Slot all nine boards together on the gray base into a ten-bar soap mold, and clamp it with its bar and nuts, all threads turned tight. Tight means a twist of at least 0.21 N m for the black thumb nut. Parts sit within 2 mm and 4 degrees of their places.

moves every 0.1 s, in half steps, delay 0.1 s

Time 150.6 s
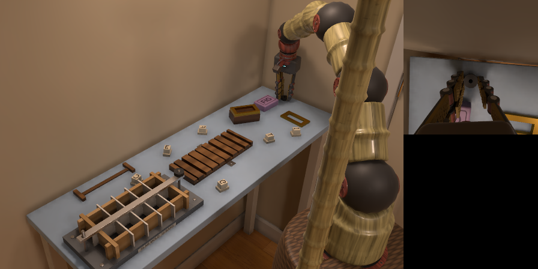C534 R591701622509599513580501441028e592589515

R491426486499492497500
R477426470497480496500
R465444450494468495500
R451468434492458494500
R442480425492452494500
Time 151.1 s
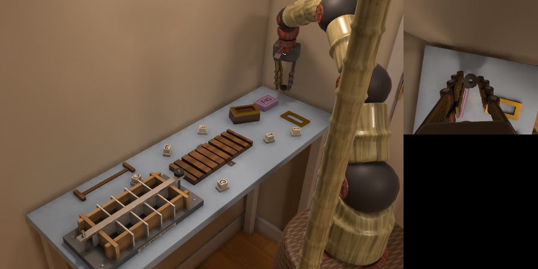C534 R585686614510599513590497456028e589578506

R441490422492448494500
R441492422492448494500
R441494422491448495500
R441492422491448495500
R441492422491448495500
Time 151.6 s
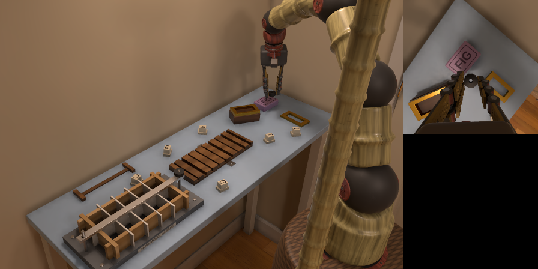C534 R569684594510599511599490502028e583569492

R441494422492448494500
R441494422491448495500
R441494422489448495500
R441492422491448495500
R443492423491448495500
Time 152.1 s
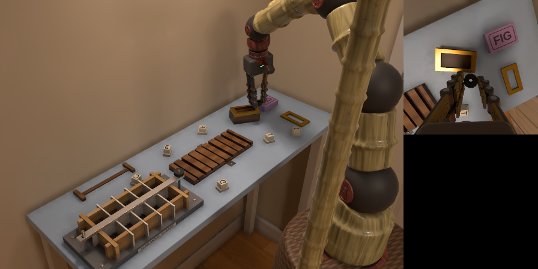C534 R554683574511599508586487549028e578562480

R443494423490448497500
R443494423490448497500
R442494425490448497500
R443492423490448497500
R443494423490448497500
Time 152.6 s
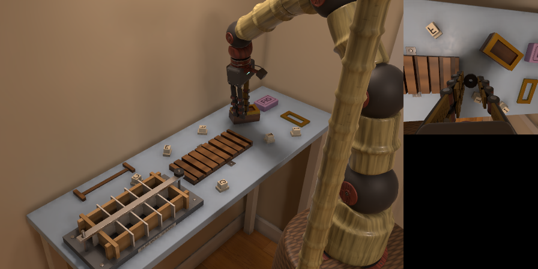C534 R538682554511599506553489584028e574558470

R443494423492448498500
R443494423492448498500
R444492424490448497500
R444492424490448497500
R443494423489448499500
